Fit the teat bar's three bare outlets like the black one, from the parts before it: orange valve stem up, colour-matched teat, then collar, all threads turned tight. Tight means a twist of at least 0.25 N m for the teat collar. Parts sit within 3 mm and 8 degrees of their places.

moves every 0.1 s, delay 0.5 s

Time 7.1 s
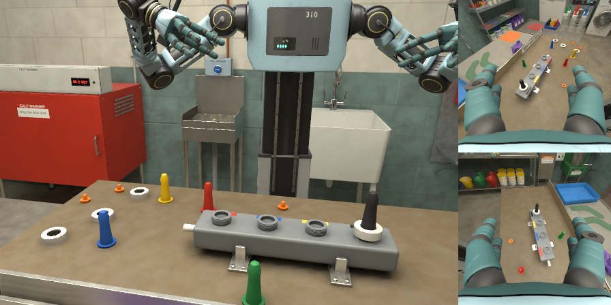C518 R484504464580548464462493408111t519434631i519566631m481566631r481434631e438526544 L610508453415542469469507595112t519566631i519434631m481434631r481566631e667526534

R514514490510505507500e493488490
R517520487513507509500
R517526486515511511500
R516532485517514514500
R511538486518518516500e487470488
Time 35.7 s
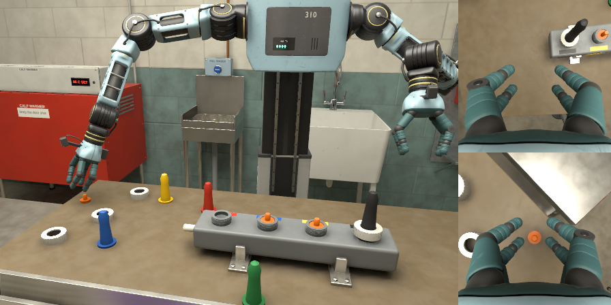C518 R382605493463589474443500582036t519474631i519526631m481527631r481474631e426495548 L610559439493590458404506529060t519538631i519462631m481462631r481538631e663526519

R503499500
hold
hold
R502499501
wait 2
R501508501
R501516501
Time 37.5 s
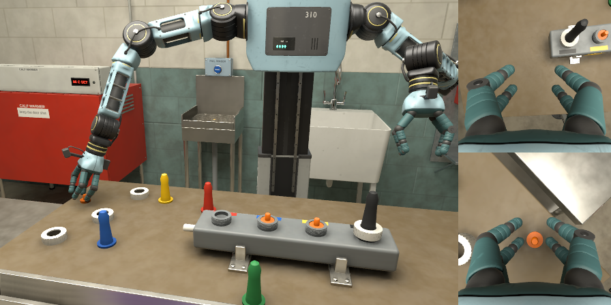C518 R383614493463589474443500582036t519474631i519526631m481527631r481474631e427500543 L610559439493590458404506529060t519538631i519462631m481462631r481538631e663526519

Rm500494501r500506501
Rm500492500r500508500
Rm500491499r500509499
Rm500491499r500509499
Rm500491499r500509499
Rm500494499r500506499
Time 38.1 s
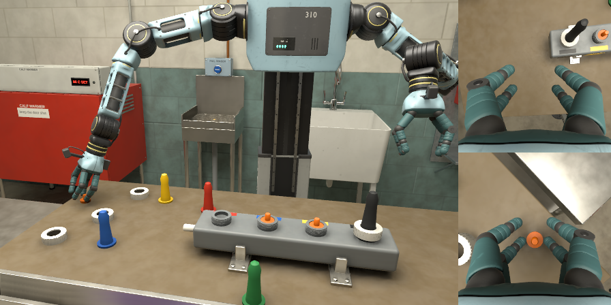C518 R383614493463589474443500582036t519474631i519526631m481523633r481478633e427501542 L610559439493590458404506529060t519538631i519462631m481462631r481538631e663526519

Rm500490498r500510498
Rm500488496r500511496
Rm500487495r500513495
hold
hold
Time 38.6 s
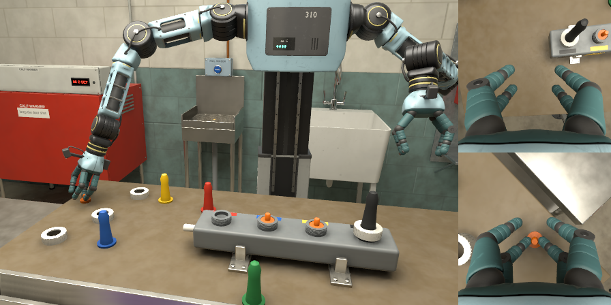C518 R383614493463589474443500582036t519474631i519526631m481513633r481487632e427501542 L610559439493590458404506529060t519538631i519462631m481462631r481538631e663526519

R501489500500499500500m500487495
R504478499500498500500
R512465494500494500500
R523459489500490500500
R539458479500486500500
R553462471500482500500
R564469464499480500500
R569475460499478500500
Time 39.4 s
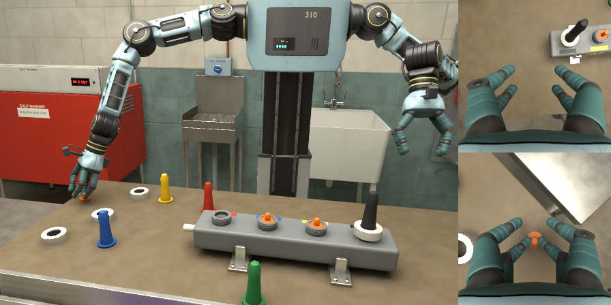C518 R383612493463589474443500582036t519474631i519526631m481512633r481488633e427499544 L610559439493590458404506529060t519538631i519462631m481462631r481538631e663526519

R572480459500478500500
R572483459500477499500
R573484459500477499500
R573486459500477499500
R573486459499477500500
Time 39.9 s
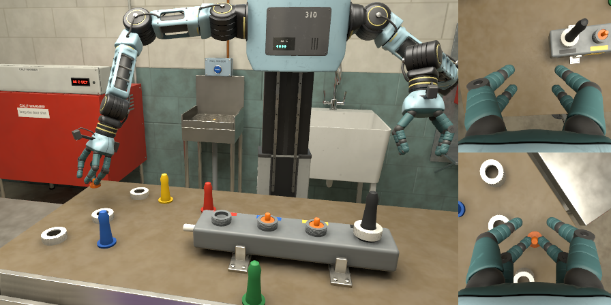C518 R398596484469589468428500570036t519474631i519526631m481512633r481488633e425490552 L610559439493590458404506529060t519538631i519462631m481462631r481538631e663526519

R572487459499478500500
R572487459499478500500e506514463
R572488458500478500500
R573490458500479499500
R573492458500480499500
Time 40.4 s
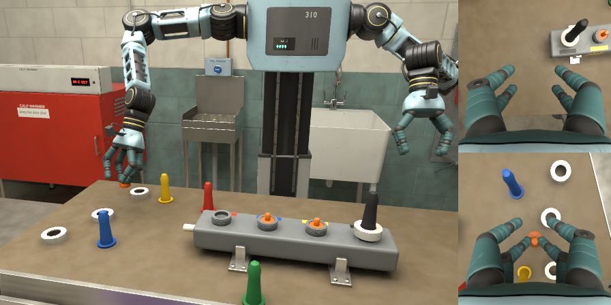C518 R427589468480590460410500544036t519474631i519526631m481512633r481488633e425492548 L610559439493590458404506529060t519538631i519462631m481462631r481538631e663526519

R574497458500481499500
R573500459499482500500
R570505461499484500500
R563509465499487500500e534517452
R552510472500491500500e531513461
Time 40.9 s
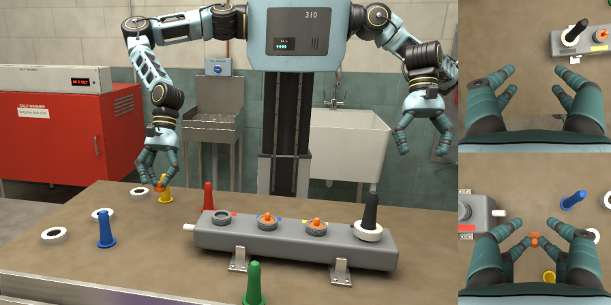C518 R456585451493589456401499515036t519474631i519526631m481512633r481488633e428498534 L610559439493590458404506529060t519538631i519462631m481462631r481538631e663526519

R539509479500494500500e526509470
R523506488
R511503495
R503501499499499499500
hold
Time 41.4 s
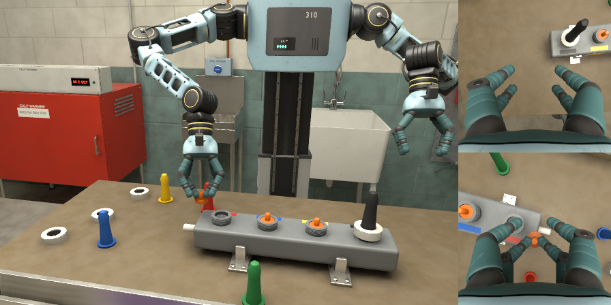C518 R485586435503590456400500492036t519474631i519526631m481512633r481488633e439505514 L610559439493590458404506529060t519538631i519462631m481462631r481538631e663526519

hold
hold
R500502502
R499504503
R499506503
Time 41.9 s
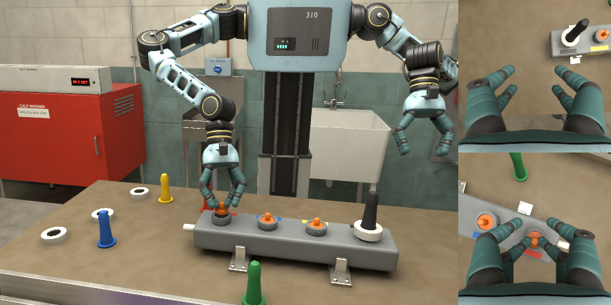C518 R495588429506590456401500486036t519474631i519526631m481512633r481488633e445508506 L611559439493590458404506529060t519538631i519462631m481462631r481538631e663526519

R499506502
R500507501
R500507501
R500506501
R500505501
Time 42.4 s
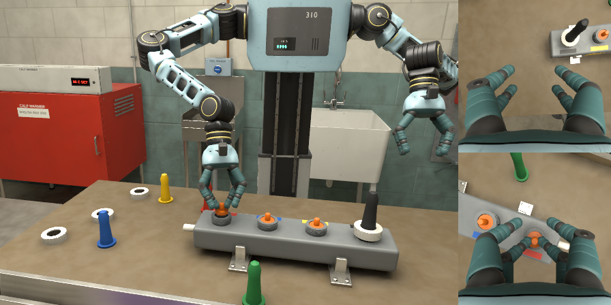C518 R495589429507589456401500486036t519474631i519526631m481512633r481488633e445508506 L610559439493590458404506529060t519538631i519462631m481462631r481538631e663526519

hold
hold
hold
hold
hold
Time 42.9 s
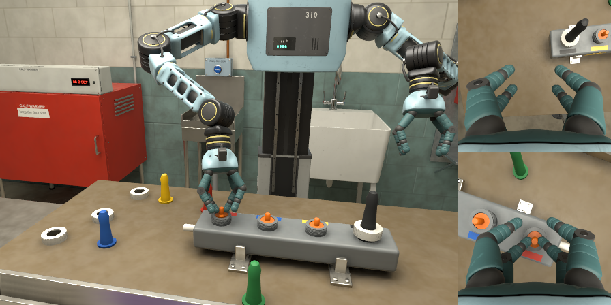C518 R495592429507589456401500486036t519474631i519526631m481512633r481488633e446509506 L610559439493590458404506529060t519538631i519462631m481462631r481538631e663526519

R500500501500501500500m500498499r500502499
R500500501500503500500m500501500r500499500
R500500501500504500500t500498500i500502500m500502500r500498500
R499499501500504500500t500495500i500505500m500504500r500496500
R499490501500503500500t500490500i500510500m500515499r500485499
R498480503500503500500t500495500i500505500m500522498r500478498
R494469508500505500500t500501500i500500499m500519498r500481498
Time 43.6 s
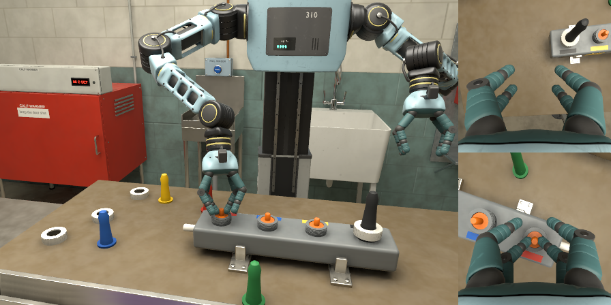C518 R495592429507589456401500486036t519474631i519526631m481512633r481488633e446510506 L610559439493590458404506529060t519538631i519462631m481462631r481538631e663526519

R489464517501509500500i500497500m500507499r500493499
R478467531502513500500m500500499r500501500
R469475544504517500500m500497500r500503500
R461485555504519500500
R456493561505520500500
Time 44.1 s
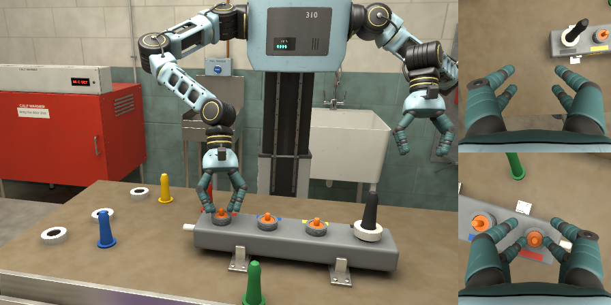C518 R495590429504589456400500491050t519466631i519533631m481525632r481475632e446509506 L610559439493590458404506529060t519538631i519462631m481462631r481538631e663526519

R454500564505520500500
R453504565505520499500
R453507565504520499500
R453510565504519499500
R454514565504518499500
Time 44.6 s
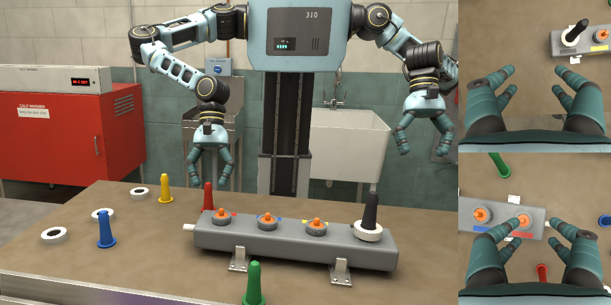C518 R486579441497591458400500508044t519470631i519530631m481531631r481469631e437503516 L610559439493590458404506529060t519538631i519462631m481462631r481538631e663526519

R455517564504517499500
R458520560503515499500
R463522555503512499500
R470521545502509499500
R478517534
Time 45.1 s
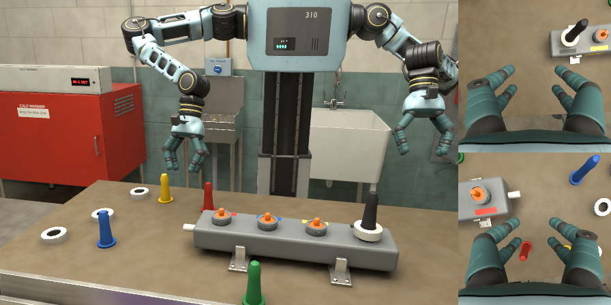C518 R467580466488593465406501534044t519470631i519530631m481530631r481469631e427497537 L610559439493590458404506529060t519538631i519462631m481462631r481538631e663526519

R487511521501503500500
hold
hold
hold
hold
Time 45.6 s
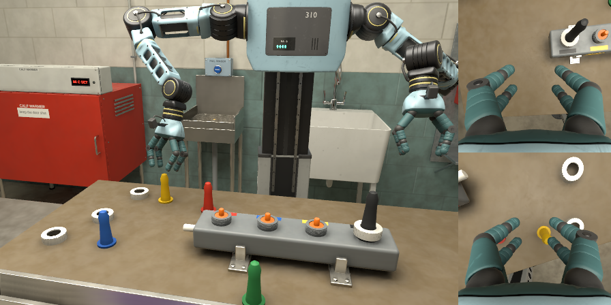C518 R450588489483594471415500552044t519470631i519530631m481530631r481469631e425489554 L610559439493590458404506529060t519538631i519462631m481462631r481538631e663526519

R500506501
R500514501
R500522501
R500526501
R500525501
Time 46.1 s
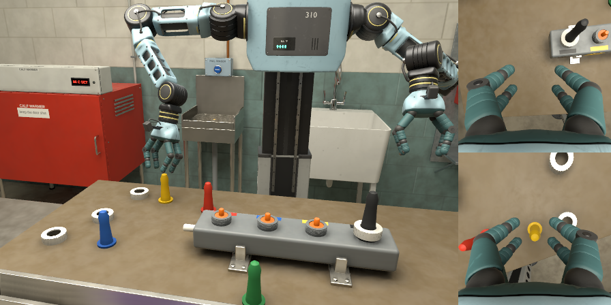C518 R447591494482595473416500554044t519470631i519530631m481530631r481469631e425487556 L610559439493590458404506529060t519538631i519462631m481462631r481538631e663526519

R501522501
R501515502
hold
hold
hold
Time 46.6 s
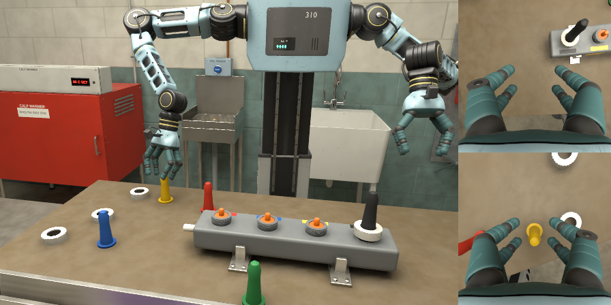C518 R446598494482595473416500554044t519470631i519530631m481530631r481469631e425490553 L610559439493590458404506529060t519538631i519462631m481462631r481538631e663526519

hold
hold
R500499500
hold
R499499500
hold
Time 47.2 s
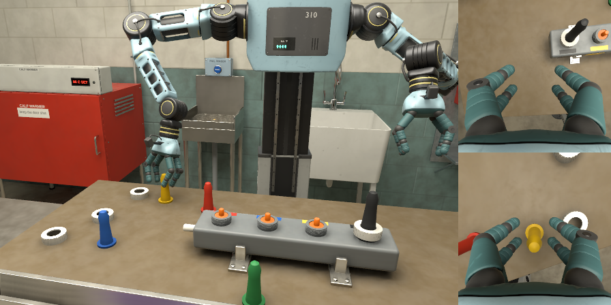C518 R446603494482595473416500554044t519470631i519530631m481530631r481469631e426493550 L610559439493590458404506529060t519538631i519462631m481462631r481538631e663526519

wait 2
Rm500492500r500508500
Rm500495502r500505502
Rm500495502r500505502
Rm500494502r500506502
Rm500492500r500508500
Rm500491500r500509500
Rm500490499r500510499
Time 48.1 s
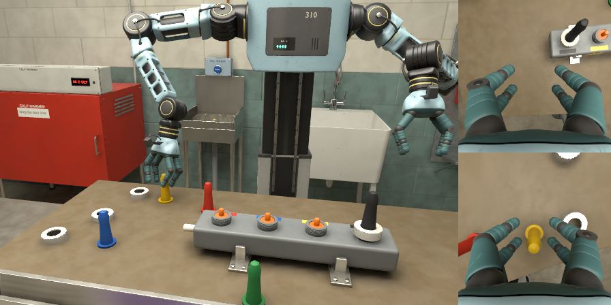C518 R446603494482595473416500554044t519470631i519530631m481529631r481471631e425493550 L610559439493590458404506529060t519538631i519462631m481462631r481538631e663526519

Rm500490499r500510499
Rm500489497r500511497
hold
hold
R501489501500499500500
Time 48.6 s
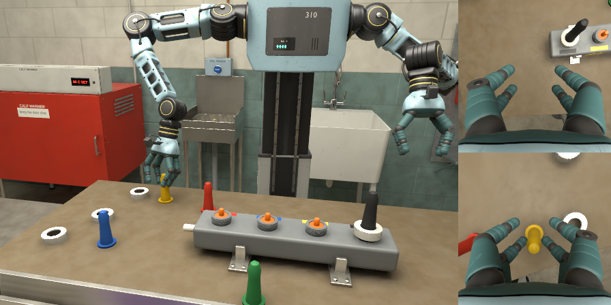C518 R446603494482595473416500554044t519470631i519530631m481520633r481480633e425493550 L610559439493590458404506529060t519538631i519462631m481462631r481538631e663526519

R503477499500497500500
R510461492500494500500
R519451483500490500500
R531447472500485500500
R542448462500482500500
R551454455500480500500
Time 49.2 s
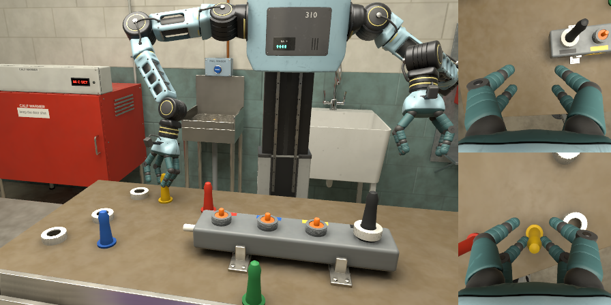C518 R446602494482595473416500554044t519470631i519530631m481516633r481483634e425493550 L610559439493590458404506529060t519538631i519462631m481462631r481538631e663526519

R557460451500478500500
R561468449500478500500e505519447
R563473449500477500500e510520440
R565479450500477500500e516518434
R568484451500477500500e522516432
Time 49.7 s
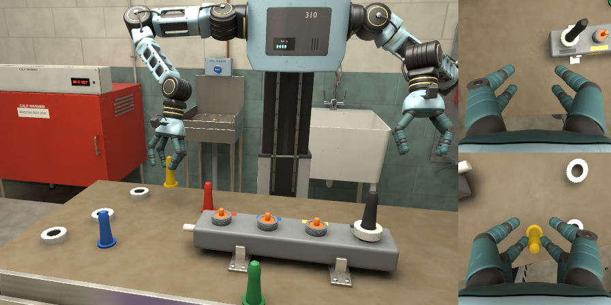C518 R454585486486595470409500541044t519470631i519530631m481516633r481483633e425488553 L610559439493590458404506529060t519538631i519462631m481462631r481538631e663526519

R570488452499477499500e529516433
R571490452499477499500e535515435
R571492453499478500500e542514437
R572493453499479500500e547510440
R572495453499480499500
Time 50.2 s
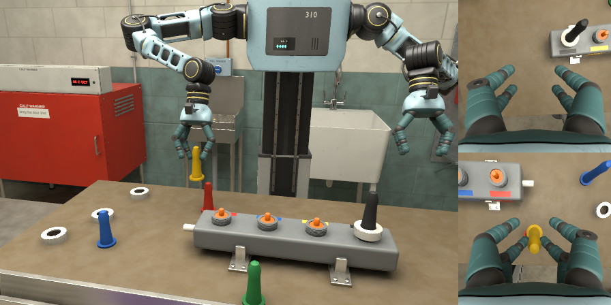C518 R478572466496595468401499512044t519470631i519530631m481516633r481483633e428496533 L610559439493590458404506529060t519538631i519462631m481462631r481538631e663526519

R572497452499480499500
R572501452499481499500
R571505453499482499500
R567509456499485499500
R560512460499488499500
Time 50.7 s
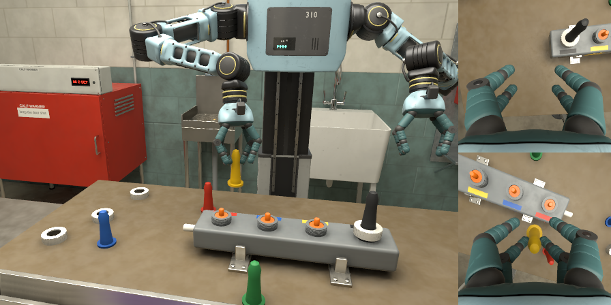C518 R507568447505595469402499481044t519470631i519530631m481516633r481483633e442502507 L610559439493590458404506529060t519538631i519462631m481462631r481538631e663526519

R549513468498491499500
R536512476498494500500
R521508486
hold
hold
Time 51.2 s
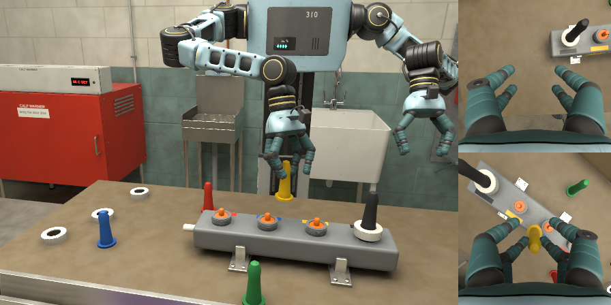C518 R536569428514595472410500457044t519470631i519530631m481516633r481484633e468505489 L611559439493590458404506529060t519538631i519462631m481462631r481538631e663526519

R498500500499500499500
hold
hold
hold
hold
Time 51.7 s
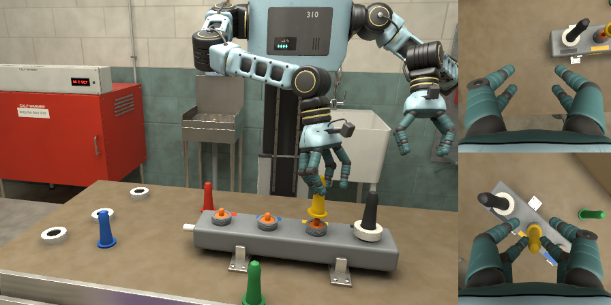C518 R551573418516595473414500449044t519470631i519530631m481516633r481484633e486506485 L611559439493590458404506529060t519538631i519462631m481462631r481538631e663526519

hold
R497500502
hold
hold
hold
